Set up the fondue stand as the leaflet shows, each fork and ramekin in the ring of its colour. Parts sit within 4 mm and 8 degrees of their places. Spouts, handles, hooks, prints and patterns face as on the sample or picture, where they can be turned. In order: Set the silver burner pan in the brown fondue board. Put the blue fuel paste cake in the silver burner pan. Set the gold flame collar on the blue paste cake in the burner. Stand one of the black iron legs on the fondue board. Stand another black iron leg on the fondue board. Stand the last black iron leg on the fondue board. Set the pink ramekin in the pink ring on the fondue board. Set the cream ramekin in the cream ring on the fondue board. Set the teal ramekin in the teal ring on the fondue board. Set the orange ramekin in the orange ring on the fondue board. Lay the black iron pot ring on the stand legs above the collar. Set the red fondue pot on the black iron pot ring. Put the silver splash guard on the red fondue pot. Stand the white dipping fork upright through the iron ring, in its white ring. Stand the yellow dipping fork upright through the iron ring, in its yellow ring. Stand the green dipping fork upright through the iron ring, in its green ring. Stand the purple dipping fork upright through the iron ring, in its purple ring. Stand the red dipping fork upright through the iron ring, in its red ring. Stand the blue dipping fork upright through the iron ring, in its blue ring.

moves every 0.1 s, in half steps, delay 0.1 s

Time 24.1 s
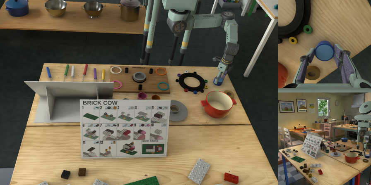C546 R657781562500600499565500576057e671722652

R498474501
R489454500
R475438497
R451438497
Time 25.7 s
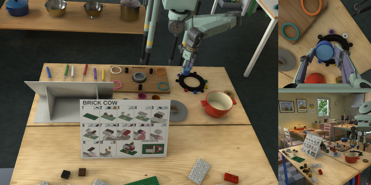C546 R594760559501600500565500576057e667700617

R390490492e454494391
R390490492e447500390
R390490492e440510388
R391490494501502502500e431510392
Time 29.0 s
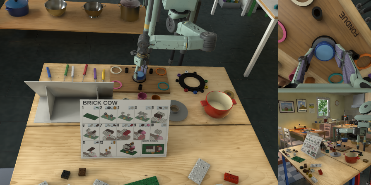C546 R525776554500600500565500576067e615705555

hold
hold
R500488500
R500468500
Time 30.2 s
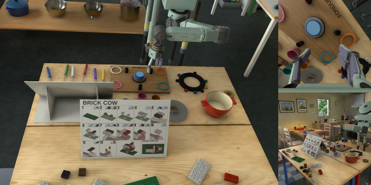C546 R548758551499600500565501576084e634700567

R609504485
R609504485
R609506485
R607504486
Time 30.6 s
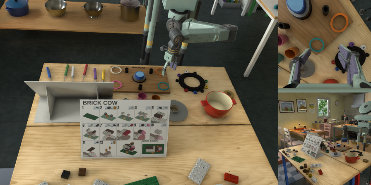C546 R570759548499600500565501576084e652706582

R610504484
R609504485
R607506486
R607504486
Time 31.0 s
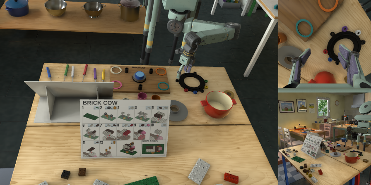C546 R593760545499600500565500576084e663711598

R608504483
R607504486e520500563
R609504485e513478562
R609504485
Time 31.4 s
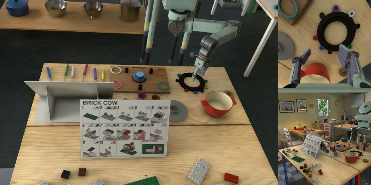C546 R615761542499600500565500576084e669714612

R610504484
R606504484
R609504485
R609504485
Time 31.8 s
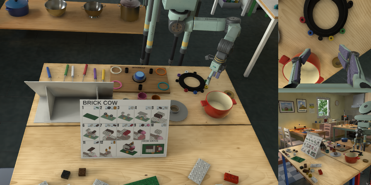C546 R641762538499600500565500576084e671714622

R607510486
R604518485
R592534487
R577550487
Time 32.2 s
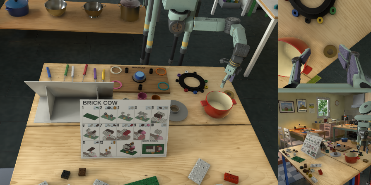C546 R662766535499600500565500576084e672717624

R551560492
R526560495
R509544496
R501522497
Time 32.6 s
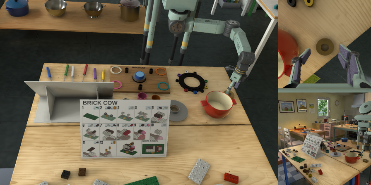C546 R670777534499600500565500576084e672723624

hold
hold
R500500500500502500500
R500500500
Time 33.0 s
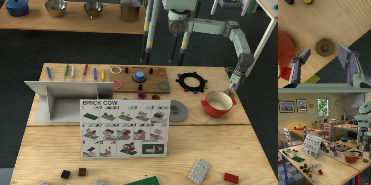C546 R670778534500600500565500576084e672723624

hold
R498504501
R501514502
R501524502
R501526502
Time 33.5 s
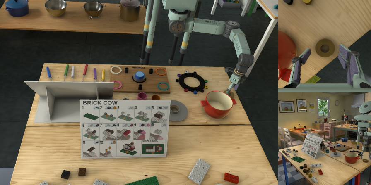C546 R670779534500600500566500575084e672724624

R500524500
R500524500
R500518500
R500510500
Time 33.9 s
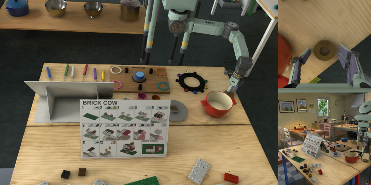C546 R670785535500600500566500575084e672727625

hold
hold
hold
R500498500500500500460
R500498500500500500460
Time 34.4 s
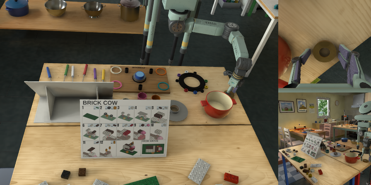C546 R670785535500600500566500575084e672727625

R500500500500500500460
R500500500500500500460
R500500500500500500460
R500500500500500500490
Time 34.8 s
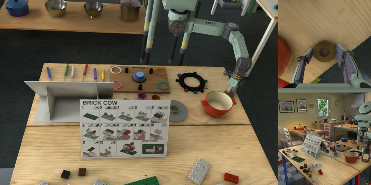C546 R670785535500600500566500575067e672727625

R500500500500500500490
R500500500500500500490
R500490500
R497474499
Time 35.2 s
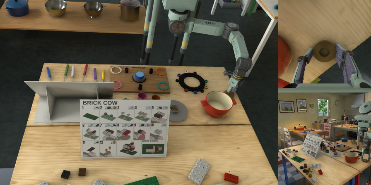C546 R670785535500600500566500575066e672727625

R489454500
R473440503
R451438507
R424442510
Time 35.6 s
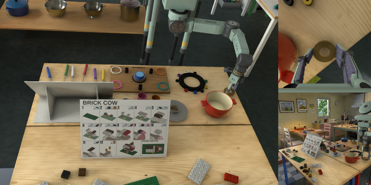C546 R667777535500600500566500575066e672723625

R404460514
R393474514
R389482514
R389486514
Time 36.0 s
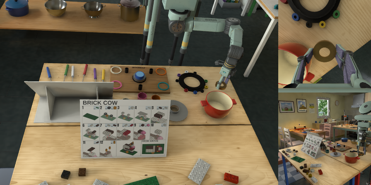C546 R649768537501600500566500575066e672717624

R390488516
R390488516
R391488515
R389488514
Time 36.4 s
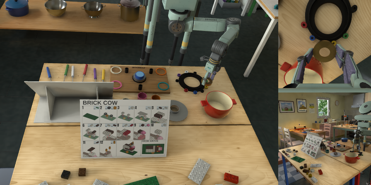C546 R626765541501600500566500575066e670714619

R389488514
R389488514
R389488514
R389488514
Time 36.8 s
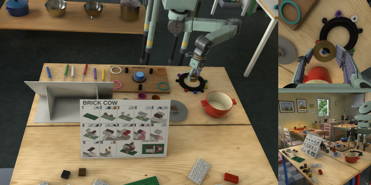C546 R604763544501600500566500575066e667710608

R390488516
R389488514
R387488515
R389488514
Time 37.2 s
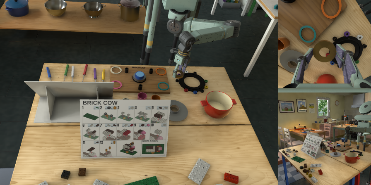C546 R581760547500600500566500575066e658704592

R391488515
R391488515
R391488513
R392488512e416484433
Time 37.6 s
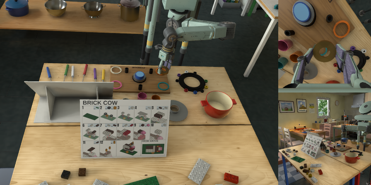C546 R557758550500600500566500575066e644698576

R391496515e413516426
R394510516e410526429
R408528513e418522443
R431546507
